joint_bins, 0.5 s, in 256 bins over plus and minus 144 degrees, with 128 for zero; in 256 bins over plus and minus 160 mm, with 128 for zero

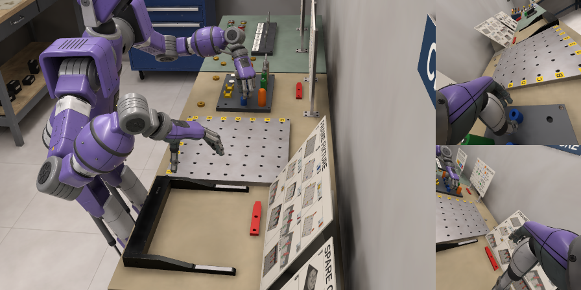R joints 19 59 36 114 90 -91 -20, 388 -383 243, 14 10 -98, 81 56 17, 96, tips 15 -12 123, 21 106 124, 4 106 125, -13 107 122. L joints 29 53 -1 97 83 -82 -51, 429 333 50, 0 0 -100, -50 87 0, 38, tips 15 -21 124, 24 -73 125, 6 -74 125, -10 -40 66. Torso joints 495. Base. Camera 626 -1335 924, -15 82 -55, 99 15 -6

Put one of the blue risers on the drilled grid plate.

128 128 128 128 128 128 128 255 128 128 128 128 128 128 128 128 128 128 128 128 127 127 127 127 127 129 126 77 128 125 128 128 131 128 128 132 128 128 128 128 128 128 128 128
